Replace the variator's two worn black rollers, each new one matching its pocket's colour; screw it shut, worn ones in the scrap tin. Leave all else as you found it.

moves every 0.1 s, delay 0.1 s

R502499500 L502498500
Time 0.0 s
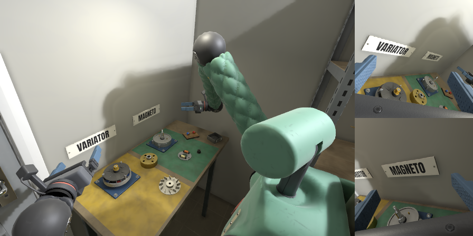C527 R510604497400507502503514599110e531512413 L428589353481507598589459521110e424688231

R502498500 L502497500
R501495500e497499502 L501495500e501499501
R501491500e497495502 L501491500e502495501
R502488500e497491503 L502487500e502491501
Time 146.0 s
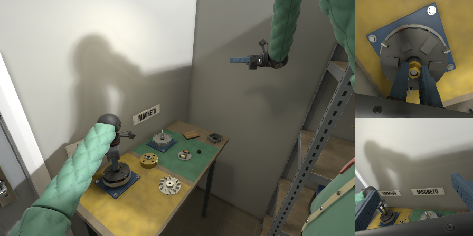C527 R570528474402507516517514598110e580437386 L436638394500600500524500403016e437599268

L501499500500558500500
L501499500500559500500
L501499500500558500500
L501499500500558500500e496487505
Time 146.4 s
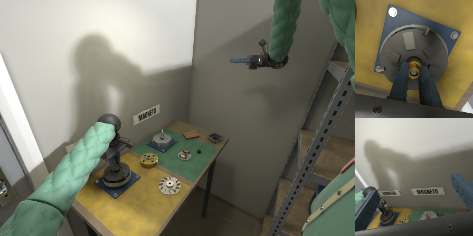C527 R570528474402507516517514598110e580437386 L436638394500600500436500423016e434591267

L502499500500557500500
L502499500500559500500
L502499500500558500500
L502499500500559500500e497489505
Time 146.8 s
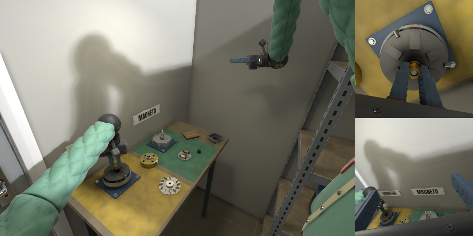C527 R570528474402507516517514598110e580437386 L436638394500600500401500484016e432587267

L501499500500559500500
L501499500500559500500
L502499500500557500500
L502499500500557500500e498491506
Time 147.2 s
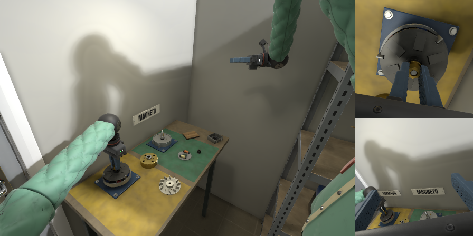C527 R571528474402507516517514598110e580437386 L436638394500600500423500563016e431582267

L502499500500558500500
L502499500500559500500
L502499500500559500500
L502499500500558499500e499493506
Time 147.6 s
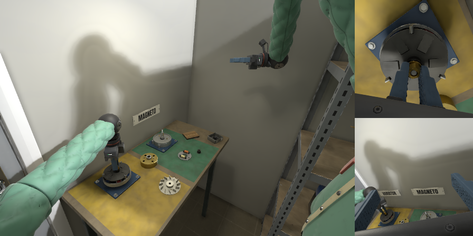C527 R570528474402507516517514598110e580437386 L436638394500600500495500600016e430578267

L502499500500557499500
L502499500500558500500
L501499500500558500500
L501499500500555500500e500494508
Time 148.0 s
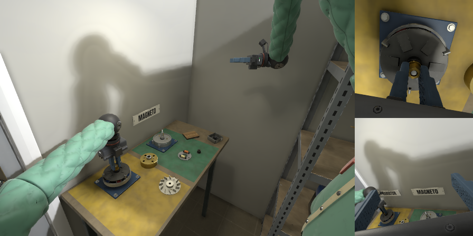C527 R570528474402507516517514598110e580437386 L436638394500600500570500572016e429575268

L501499500500552500500
L501499500500537500500
L501499500500519500500
hold
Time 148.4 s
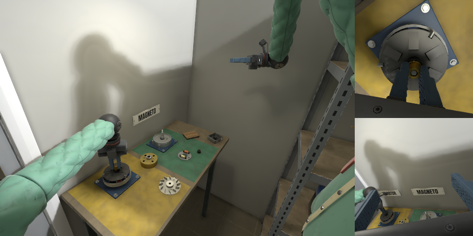C527 R571528474402507516517514598110e580437387 L436638394500600500599500517016e428572268

hold
L502498500500499500510
L502498500500499500509
hold
hold
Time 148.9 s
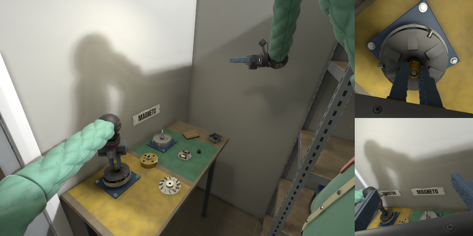C527 R570528474402507516517514598110e580437386 L436638394500600500599500515020e428572268

L501498500500497500500
L501498500500482500500
L501499500500464500500e502506506
L501499499500451500500
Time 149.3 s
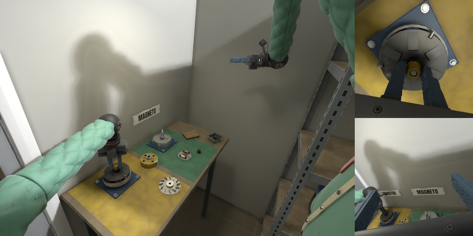C527 R571528474402507516517514598110e580437386 L436638394500600500597500525025e428572268

L501498499500445500500
L502498500500444500500
L502498500500443500500e503509507
L502499500499443500500
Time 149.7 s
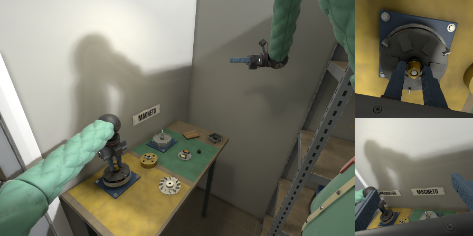C527 R570528474402507516517514598110e580437386 L436638394501600500545500589025e429576267

L501498500499441500500
L501499500500442501500
L501498500500442501500e503510506
L502498500500443500500
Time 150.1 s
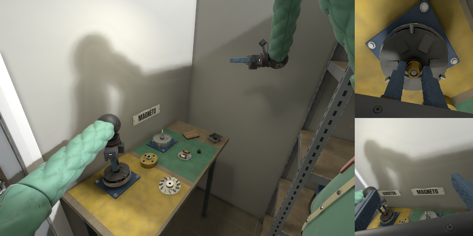C527 R570528474402507516517514598110e580437386 L436638394500600500473500596025e430579267

L502498500500443500500
L502499500500443500500
L502499500500442500500e504510506
L501498500500442500500
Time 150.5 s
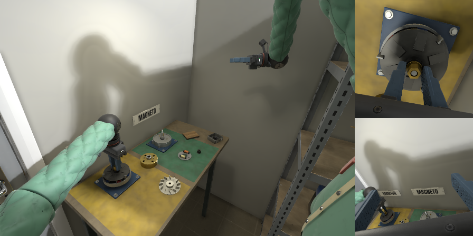C527 R570528474402507516517514598110e580437386 L436638394500600500411500546025e431584267

L501498500500442500500
L502499500500443500500
L501498500500442500500
L501498500499442500500e505512507
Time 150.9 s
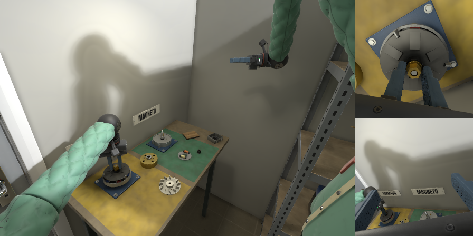C527 R570528474402507516517514598110e580437386 L436638394500600501406500465025e433588267

L501498500499443500500
L502499500500442500500
L502499500500442501500
L502498500500441501500e507514507
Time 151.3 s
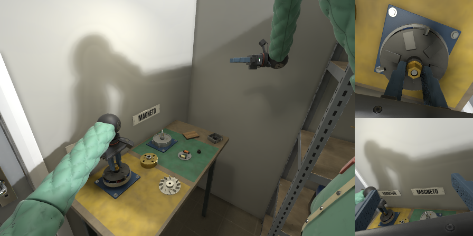C527 R570528474402507516517514598110e580437386 L436638394500600500462500407025e434593268

L501498500500444500500
L501499499500448500500
L502499499500454500500
L501498500500472501500
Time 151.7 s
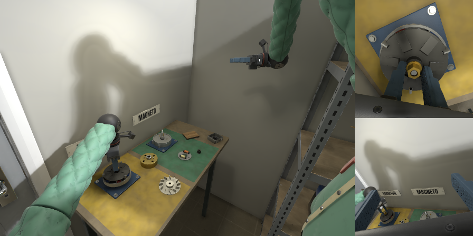C527 R570528474402507516517514598110e580437386 L436638394500600500541500409025e437599268

L501498500500490500500e501501506
hold
hold
L502499500500500500475
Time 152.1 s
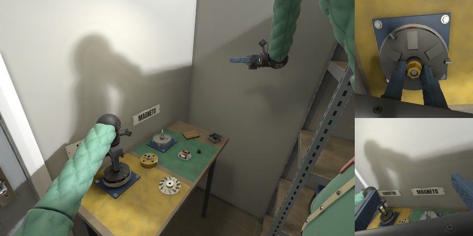C527 R570528474402507516517514598110e580437386 L435638394500600500563500422025e438601268

hold
hold
hold
L502498500500503501500
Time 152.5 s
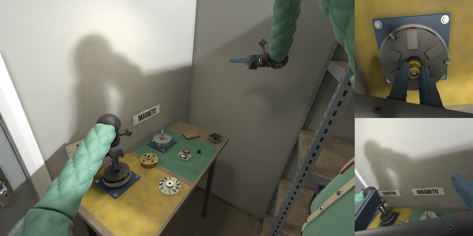C527 R570528474402507516517514598110e580437386 L436638394500600500563500422016e438601268

L502498500500518501500
L502498500500536500500
L502498500500549500500
L502498500500556500500e494484504
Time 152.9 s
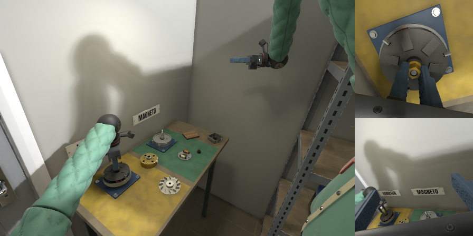C527 R570528474402507516517514598110e580437386 L436638394500600500533500405016e437599268

L502498500500557500500
L502498500500558500500
L502498500500557500500
L502498500500558500500
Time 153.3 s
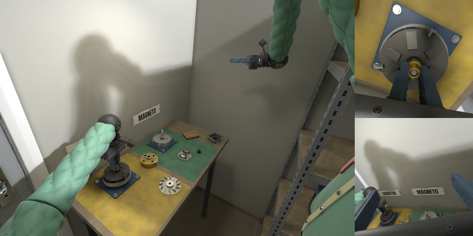C527 R570528474402507516517514598110e580437386 L436638394500600500453500411016e434593268

L502498500500558500500e496487505
L502498500500558500500
L502498500500559500500
L502498500500558500500
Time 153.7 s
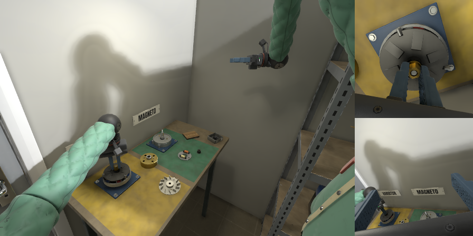C527 R570528474402507516517514598110e580437386 L436638394500600500403500475016e432587267

L502498500500558500500e498491507
L502498500500559500500
L502498500500558500500
L502498500500557500500e498491507
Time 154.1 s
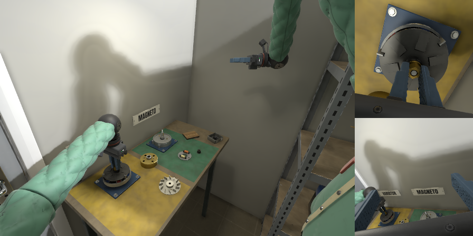C527 R570528474402507516517514598110e580437386 L436638394500600500417500555016e431583267

L502498500500558500500
L501498500500557500500
L501498500500557500500
L501498500500557500500e499492507
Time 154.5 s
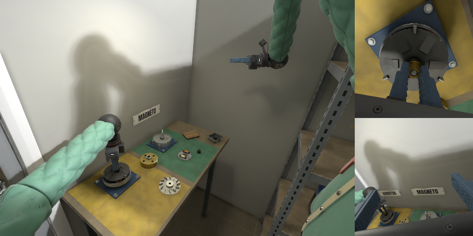C527 R570528474402507516517514598110e580437386 L436638394500600500484500599016e430579267

L501498500500559500500
L501498500500558500500
L501498500500558500500
L501498500500557500500e499492508
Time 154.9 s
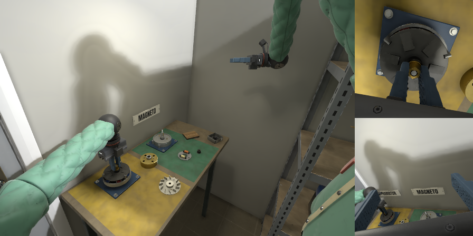C527 R570528474402507516517514598110e580437386 L436638394500600500563500578016e429575267

L501498500500553500500
L501498500500546500500
L502498500500528500500
hold
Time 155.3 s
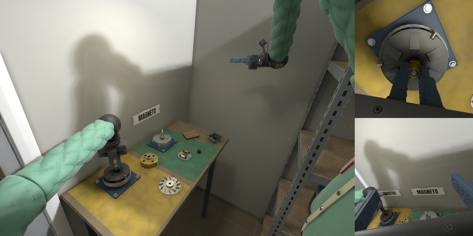C527 R570528474402507516517514598110e580437386 L436638394500600500598500519016e428572268

hold
hold
L502498500500500500510
L502498500500500500509
hold
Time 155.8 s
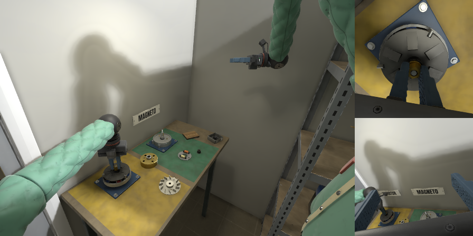C527 R570528474402507516517514598110e580437386 L436638394500600500599500515016e428572268

hold
L501499500500490500500
L501499500500472500500
L501499500500456500500e502506506
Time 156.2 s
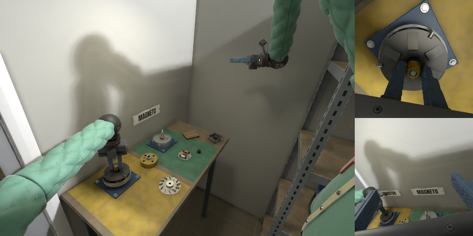C527 R571528474402507516517514598110e580437386 L436638394500600500597500525025e428572268

L501498500500448501500
L501498500499444501500
L502498500500443500500
L501498500500442500500
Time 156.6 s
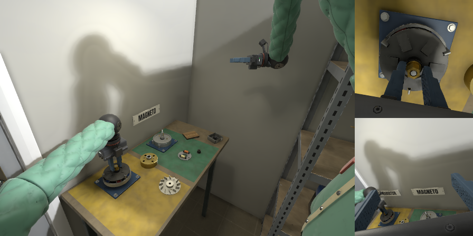C527 R570528474402507516517514598110e580437386 L436638394500600499553500585025e429574268

L501499499500443500500e503509505
L502498500500441500500
L502498500500441500500
L502499500500442500500
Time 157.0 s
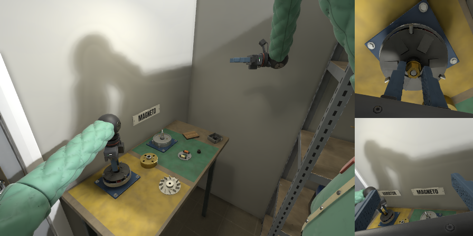C527 R570528474402507516517514598110e580437386 L436638394500600500474500597025e430578267

L501499500499442500500e504511507
L501498500499442500500
L502498500500443500500
L502498500500443501500e504511505
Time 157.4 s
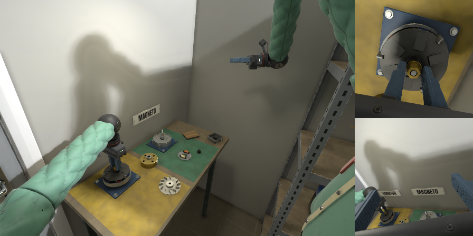C527 R570528474402507516517514598110e580437386 L436638394501600500411501546025e431582267

L502499500500442501500
L501498500500442500500
L501499500500443500500
L501498500500443500500e505512506
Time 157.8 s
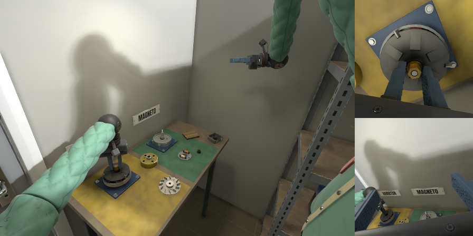C527 R570528474402507516517514598110e580437386 L436638394500600500407500464025e432587267

L502498500500443500500
L501498499500443500500
L502499500500442500500
L501498500500441500500e506513507
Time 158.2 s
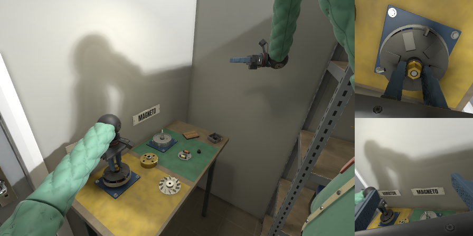C527 R570528474402507516517514598110e580437386 L436638394500600500463500407025e434592267

L502499500500442500500
L501498500500444501500
L502499500500450500500
L501498500500463500500
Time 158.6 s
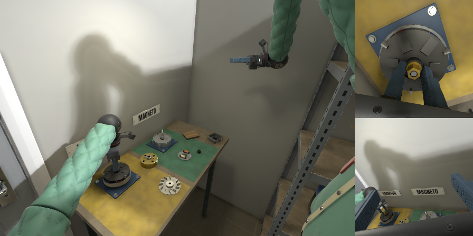C527 R570528474402507516517514598110e580437386 L436638394500600500549500413025e437599268

L501499499500481500500
hold
hold
hold
L502498501500500500475
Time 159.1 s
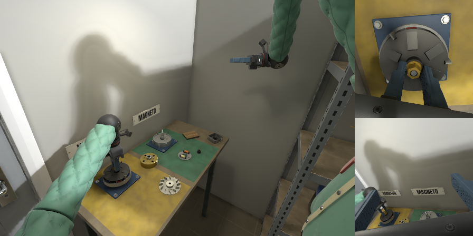C527 R570528474402507516517514598110e580437386 L436638394500600500563500422025e438601268

hold
hold
hold
hold
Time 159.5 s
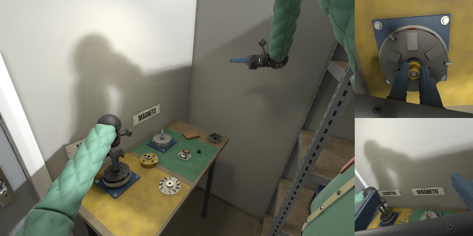C527 R570528474402507516517514598110e580437386 L436638394500600500563500422016e438601269

hold
L501498500500510501500
L501498500500528501500e496490504
L501498500500543501500
L501498500500552501500
